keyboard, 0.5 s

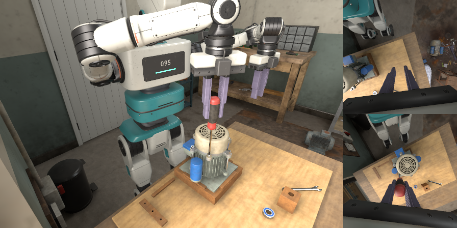R 112 265 475, 0 100 0, 99 0 16, 29. L 352 327 739, 0 100 0, 83 0 56, 30. Base. Camera 597, -1 49 87, 100 2 0

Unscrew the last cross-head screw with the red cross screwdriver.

R> s1 q55 x28
